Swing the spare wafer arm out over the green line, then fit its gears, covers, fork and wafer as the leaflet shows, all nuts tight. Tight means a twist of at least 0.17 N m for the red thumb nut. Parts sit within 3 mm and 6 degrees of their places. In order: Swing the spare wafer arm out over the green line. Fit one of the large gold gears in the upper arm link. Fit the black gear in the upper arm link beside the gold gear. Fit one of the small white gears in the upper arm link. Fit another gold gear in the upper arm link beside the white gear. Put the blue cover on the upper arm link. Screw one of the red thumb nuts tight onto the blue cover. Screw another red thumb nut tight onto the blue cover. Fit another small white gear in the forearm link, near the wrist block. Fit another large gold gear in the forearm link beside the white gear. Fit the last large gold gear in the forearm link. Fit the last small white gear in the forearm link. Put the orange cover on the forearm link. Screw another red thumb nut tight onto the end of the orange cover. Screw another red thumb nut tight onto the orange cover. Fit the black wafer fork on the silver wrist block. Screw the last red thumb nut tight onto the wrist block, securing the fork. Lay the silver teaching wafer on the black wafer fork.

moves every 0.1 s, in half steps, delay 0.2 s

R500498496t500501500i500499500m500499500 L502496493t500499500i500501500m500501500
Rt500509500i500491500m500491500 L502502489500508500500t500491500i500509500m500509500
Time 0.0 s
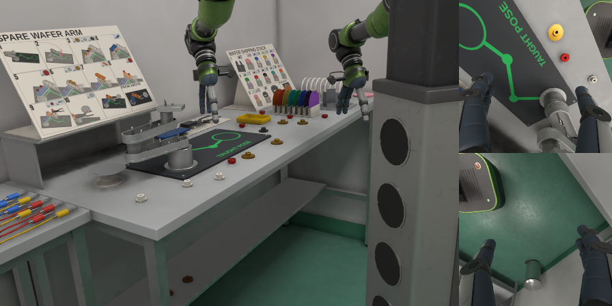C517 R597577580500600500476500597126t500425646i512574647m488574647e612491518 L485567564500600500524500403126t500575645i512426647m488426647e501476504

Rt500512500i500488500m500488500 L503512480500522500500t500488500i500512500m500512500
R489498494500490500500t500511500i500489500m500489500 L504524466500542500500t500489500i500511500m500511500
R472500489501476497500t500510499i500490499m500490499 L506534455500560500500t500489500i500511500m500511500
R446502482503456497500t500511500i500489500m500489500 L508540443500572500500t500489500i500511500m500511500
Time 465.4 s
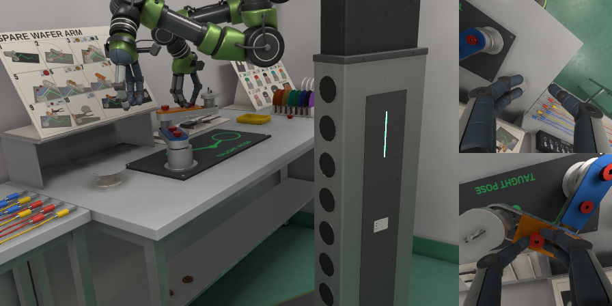C517 R468560580500600499438500422018t500482645i512517646m488517646e540480572 L443542498500600500489500401040t500529646i512472646m488472646e523518533

R503498501501372502500
R504498500503368501500
R504498500503372501500
R504496500503406501500
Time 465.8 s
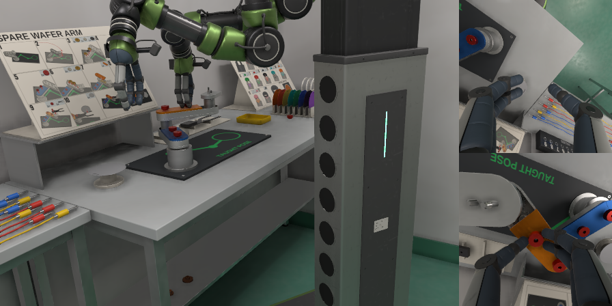C517 R467560580500600498498498400022t500480645i512518646m488519646e553494572 L443542498500600500489500401040t500529646i512472646m488472646e523518533

hold
R503498501i500501500
R502500499501492502500t500499500m500501500
R502500499
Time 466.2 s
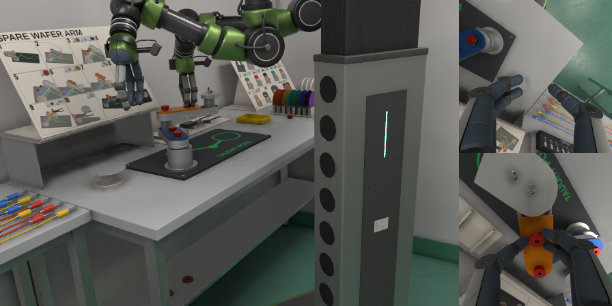C517 R467559581500600499537499407022t500480645i512519646m488519646e560500572 L443542498500600500489500401040t500529646i512472646m488472646e523518533

hold
hold
hold
hold
Rt500504500i500495500m500495500
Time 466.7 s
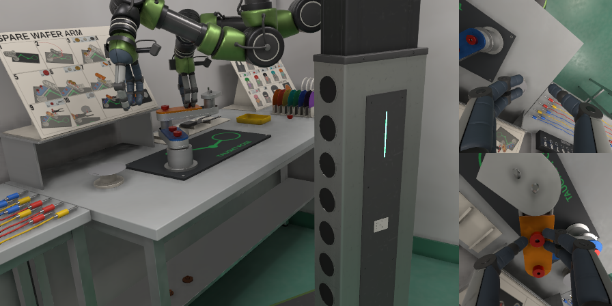C517 R467560581500600499539500408023t500479645i512519646m488520646e560500572 L443542498500600500489500401040t500529646i512472646m488472646e523518533

hold
Ri500495500
Ri500501500m500501500
Rt500503499i500496499m500497499
Rt500507498i500493498m500494498
Rt500510496i500490496m500490496
Rm500491497
R504498499500524500500i500490497m500491497
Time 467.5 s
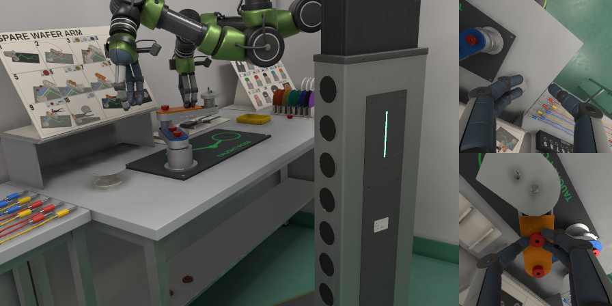C517 R467560581500600499538499408016t500484645i512517647m488517646e560500572 L443542498500600500489500401040t500529646i512472646m488472646e523518533

R504498500500564500500
R504498499500602500500i500491497
R504498500500624500500
R504498500500634500500
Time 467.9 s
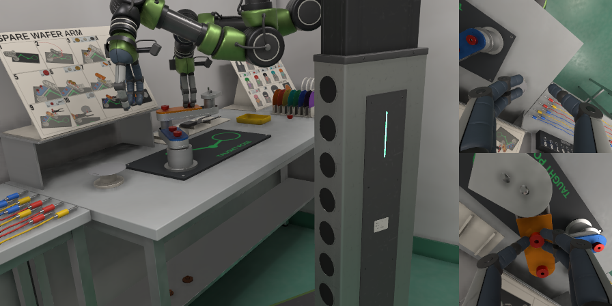C517 R468560580500600499513499401016t500483645i512516647m488516646e556497572 L443542498500600500489500401040t500529646i512472646m488472646e523518533

R504498500500638500500
R506496500502616499500
R506496500501576497500
R504496500501538497500
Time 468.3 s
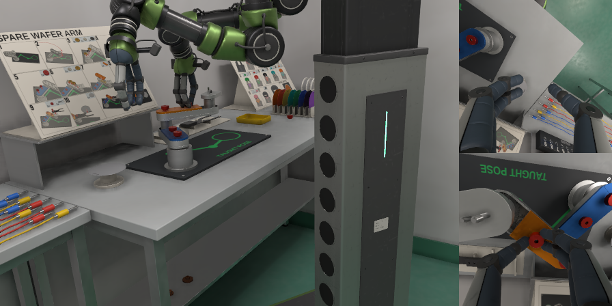C517 R468560580498600499445498416016t500483645i512515646m488515646e543484572 L443542498500600500489500401040t500529646i512472646m488472646e523518533

hold
hold
hold
hold
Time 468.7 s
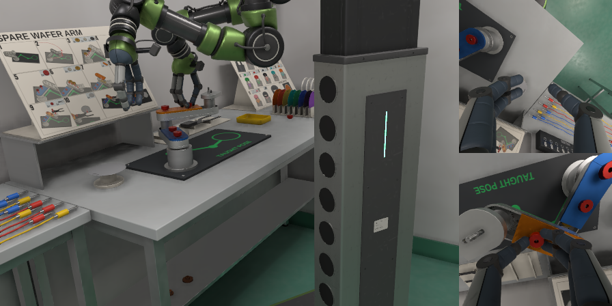C517 R468560580499600500432499427016t500483645i512515646m488515646e540480573 L442542497500600500489500401040t500529646i512472646m488472646e523518533

R504498500500496500500t500505499i500496499m500496499
R504498499500486500500t500499500i500499500m500499500
R502498499500448500500t500498500i500501500m500501500
R502498499500408500500t500498500i500502500m500502500
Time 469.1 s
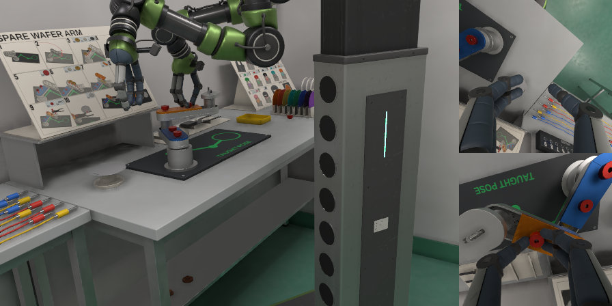C517 R468560580500600500434499425017t500482645i512516647m488516647e540480573 L442542497500600500489500401040t500529646i512472646m488472646e523518533

R502498499502376499500
R504498499503362501500
R504498500503356501500
R504498500503352501500
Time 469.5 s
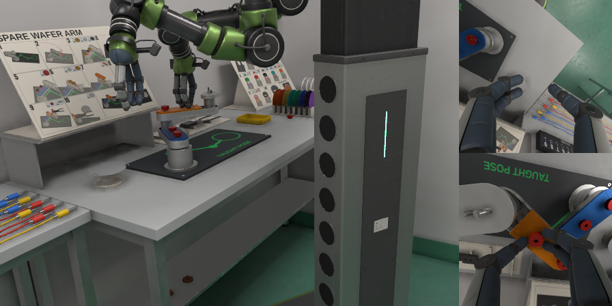C517 R467560580500600499484499401021t500480645i512518647m488518647e550492571 L443542498500600500489500401040t500529646i512472646m488472646e523518533

R503498501503352503500
R503498501503360503500
R501496502503398503500
R501496502503440503500
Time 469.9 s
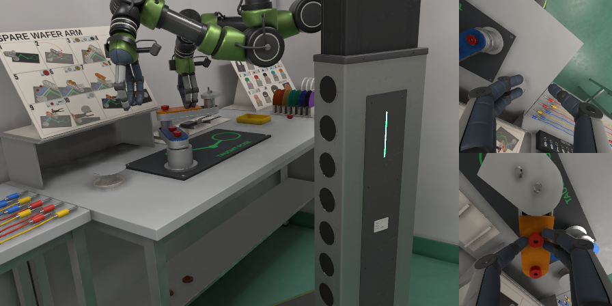C517 R468560580501600499560499420021t500480645i512518647m488518647e564503573 L443542498500600500489500401040t500529646i512472646m488472646e523518533

Ri500501500m500501500
Rt500501500
hold
hold
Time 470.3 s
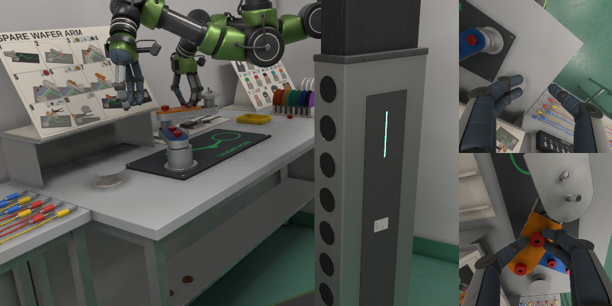C517 R467560581500600500578500438022t500480645i512519647m488519647e567505575 L443542497500600500489500401040t500529646i512472646m488472646e523518533

Rt500503501i500495500m500495500
Rt500504501i500494500
Rm500499500
Rt500504498i500496498m500496498
R502500499t500513494i500489496m500489496
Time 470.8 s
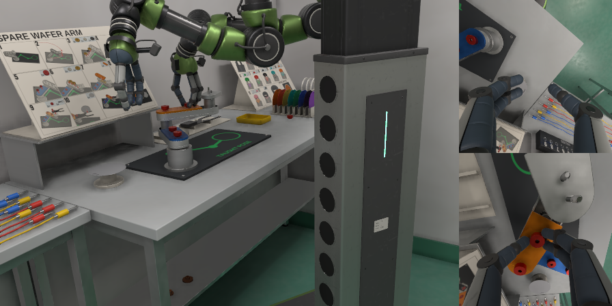C517 R467560581500600500579500438018t500483646i512517648m488518647e568505575 L443542497500600500489500401040t500529646i512472646m488472646e523518533

Rt500517492i500486494m500485494
R504498499500504500500
R504498499500516500500i500486494
R504498499500532500500
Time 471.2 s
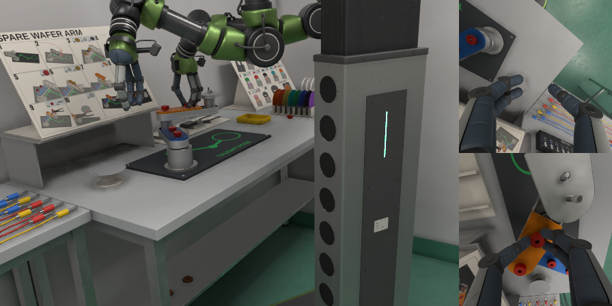C517 R467560581500600500578500438015t500485645i512516647m488517646e568505575 L442542498500600500489500401040t500529646i512472646m488472646e523518533

R504498499500546500500i500487495
R504498499500556500500t500517493i500486495m500485495
R504498499500560500500t500519491i500484494m500483494
R504498499500562500500t500521490i500482493m500481493
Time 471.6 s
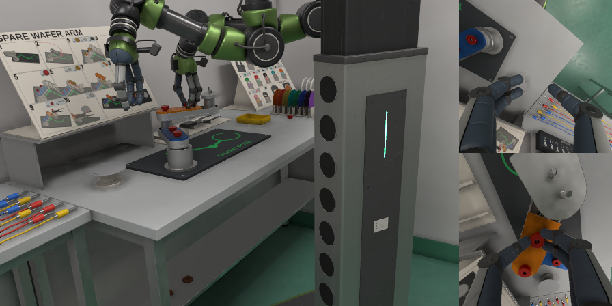C517 R467560581500600500564500423015t500484645i512516646m488517646e565503574 L442542498500600500489500401040t500529646i512472646m488472646e523518533

R504498499500564500500t500522489m500480492
R504498499500564500500
R504498499500564500500
R504498499500562500500
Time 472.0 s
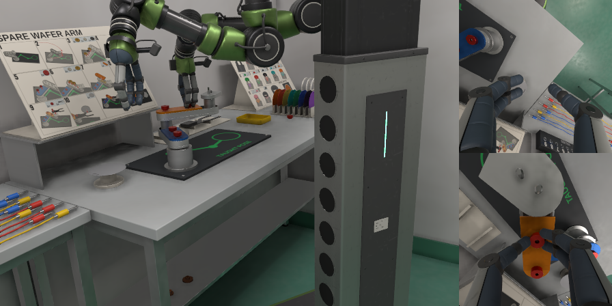C517 R468560581500600499534499406014t500485645i512515646m488516646e560500572 L443542498500600500489500401040t500529646i512472646m488472646e523518533

R504496499502552499500
R504496499502540499500
R504498499500530500500
R504498499500524500500
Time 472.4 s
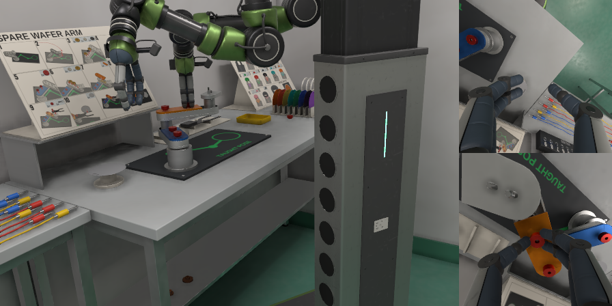C517 R468560581500600500505500400014t500485645i512515646m488516646e554496571 L442542498500600500489500401040t500529646i512472646m488472646e523518533

R504498499500522500500
R504498499500494500500
hold
hold
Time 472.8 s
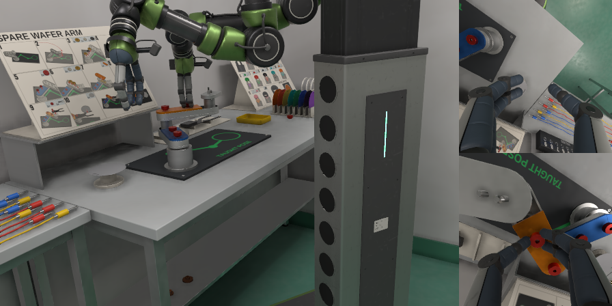C517 R468560581500600500496500400014t500485645i512515646m488516646e553494571 L443542498500600500489500401040t500529646i512472646m488472646e523518533

hold
hold
Rt500512496i500490497m500490497 Lt500507500i500493500m500493500
Rt500499500i500499500m500499500
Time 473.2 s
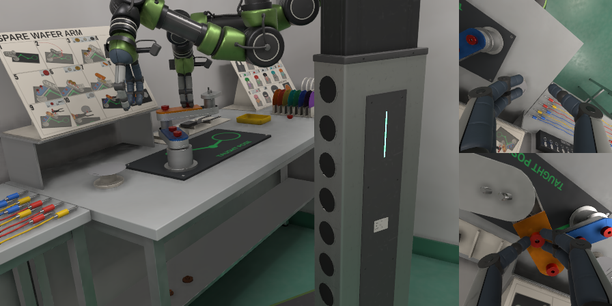C517 R468560581500600499502499400014t500485645i512515646m488516646e554495571 L442542498500600500489500401040t500529646i512472646m488472646e523518533

Rt500498500i500501500m500501500
Rt500498500i500503500m500502500
Rt500498499i500504499m500503499
Rt500495500i500507500m500506500
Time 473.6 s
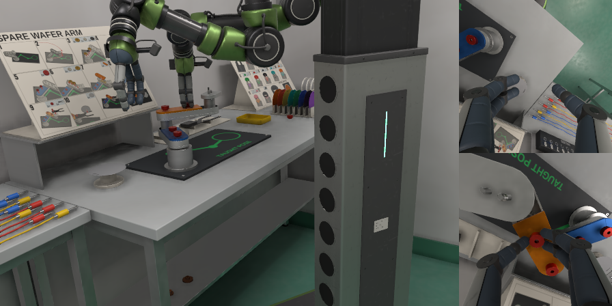C517 R468560581500600500502500400019t500482645i512517647m488518647e554495571 L443542497500600500489500401053t500536645i512466646m488466646e523518533

Rt500494500m500506500
Ri500504500m500504500
hold
hold
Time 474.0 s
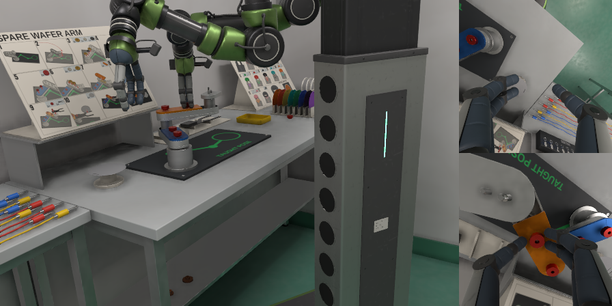C517 R468560581500600500501500400031t500476645i512523647m488524647e554495571 L443542498500600500489500401053t500536645i512466646m488466646e523518533

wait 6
R504486499
R504466499
R511446502500498500500
R524432506500496500500
R542428516500494500500 L504498511500504500500
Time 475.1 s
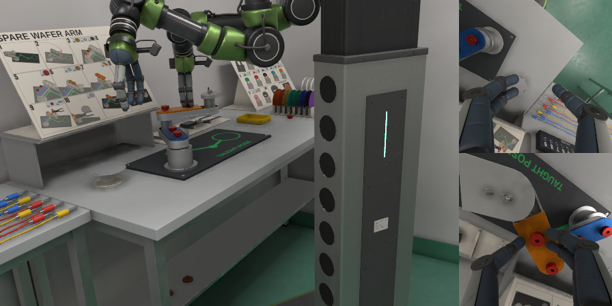C517 R468557581500600500501500400032t500475645i512524646m488524647e554496572 L442542498500600500489500401053t500536645i512466646m488466646e523518533

R562428523500494500500 L509498535500512500500
R579432532500494500500 L513500568500522500500
R593436537502492499500 L517500601500532500500
R610448548 L520500625501538502500
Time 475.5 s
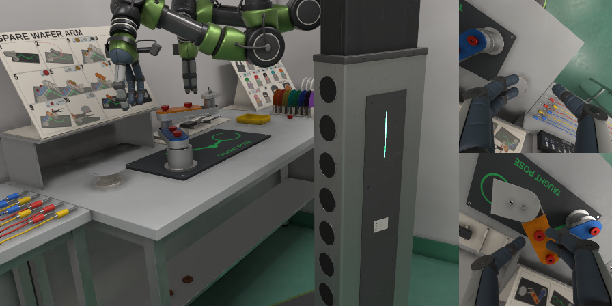C517 R474546583500600499504499400032t500475645i512524646m488524647e562502573 L443542500501600500486500401053t500536645i512466646m488466646e526518533

R625460557 L521502638501544502500
R637474568 L522502641503546501500
R646488575500504500500 L522504641502546499500
R650502580500508500500 L526504640502546499500
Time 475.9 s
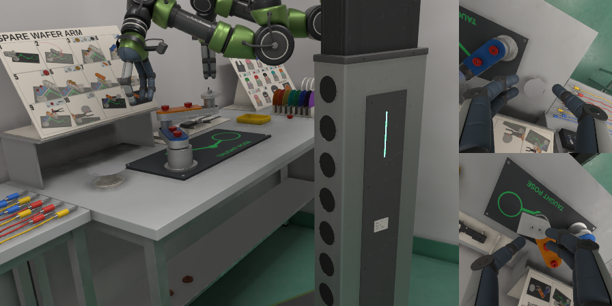C517 R491538591499600500507500400032t500475645i512524646m488524647e577510577 L445543520500600499465499406053t500536645i512466646m488465646e533517529

R653512581499514498500 L528506641502548499500
R652516579501518497500 L531508642503550501500
R653516576501524497500 L532510644504552499500
R652514573502528499500 L533510644504552499500
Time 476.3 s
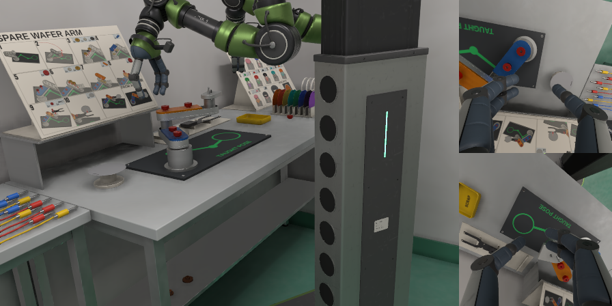C517 R514538604499600499503499400032t500475645i512524646m488524647e596516580 L449544542500600498443499418053t500536645i512466646m488465646e532516522

R651512571502532499500 L536512645504554499500
R650508567502536499500 L536514645502556499500
R651504564501542497500 L536518645502556499500
R649502561499546498500 L533520644502556499500
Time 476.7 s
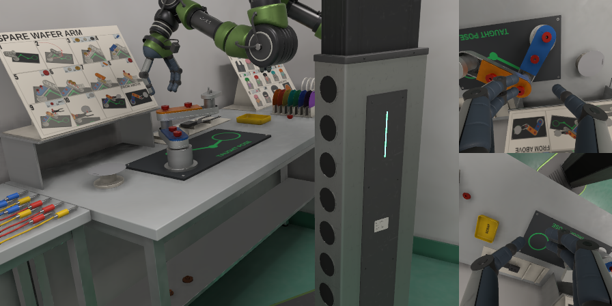C517 R537540616499600500488500401032t500475645i512524646m488524647e615518578 L453546565500600499422499438053t500536645i512466646m488465646e526517520

R647500559500550500500 L531526642504556499500
R646498558502552499500 L526532642504556499500
R645496556502554499500 L522538641504556499500
R644496552501556497500 L517544641502556499500
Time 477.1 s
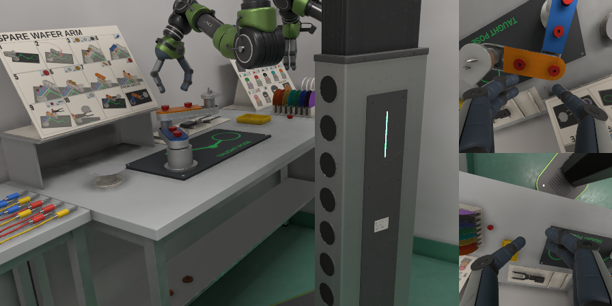C517 R561541626499600499464499407032t500475645i512524646m488524647e626517571 L458549587500600499407499464053t500536645i512466646m488465646e518518526

R643496550501558497500 L512550639502554499500
R642498546501558497500 L510556638502554499500
R640498543501558497500 L505560637503554501500
R640498536501558497500 L503562636503554501500
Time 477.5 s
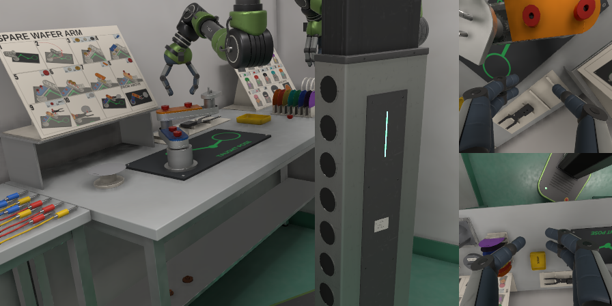C517 R583540635499600500438499422032t500475645i512524646m488524647e628516563 L461556610500600498400500493053t500536645i512466646m488465646e513518536

R641500532501556497500 L500564635504554500500
R640502526501554497500 L499566633504552499500
R641504521501552497500 L497568632504552499500
R641504515501550497500 L496564624502550499500
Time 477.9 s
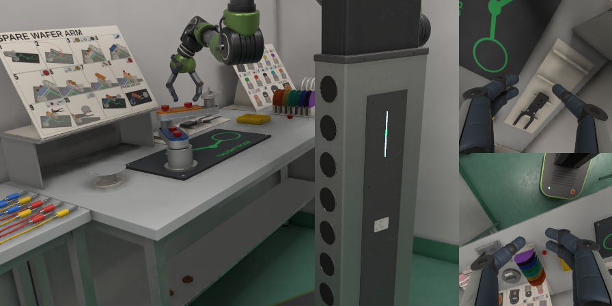C517 R605540641499600500417499445032t500475645i512524646m488524647e623516558 L461567631500600499403500523053t500536645i512466646m488465646e509516549

R644506512501548497500 L497558610502544499500
R640508507501544497500 L498548591503536501500
R634510502501542497500 L499536569504528500500
R620508499501536497500 L497524548504520500500
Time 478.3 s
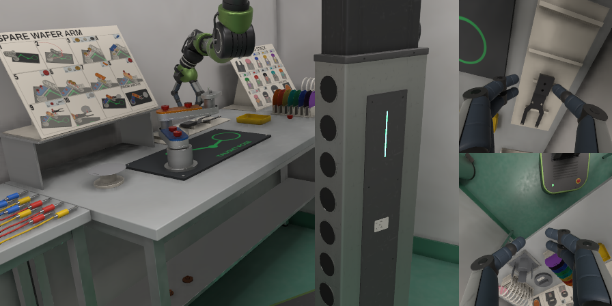C517 R627541644499600500405499469032t500475645i512524646m488524647e616516558 L461577650500600498412501547053t500536645i512466646m488465646e504512563

R600506498501530497500 L497514531502514499500
R576506497499522498500 L497508520502508499500
R555504498499516498500
R536502499499512498500 L498502505
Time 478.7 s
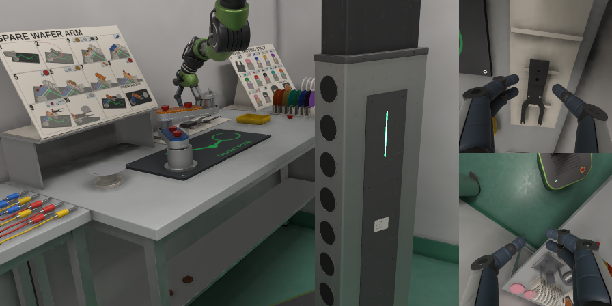C517 R645542644499600501401499488032t500475645i512524646m488524647e612517563 L461581658500600499418500557053t500536645i512466646m488465646e503510568

hold
hold
R504500499
hold
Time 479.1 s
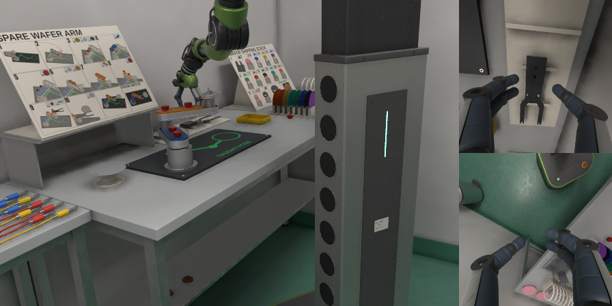C517 R651542644499600500400499494032t500475645i512524646m488524647e612517565 L460582660500600500418500557053t500536645i512466646m488465646e502509569

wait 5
R499498496
hold
hold
R499500498
hold
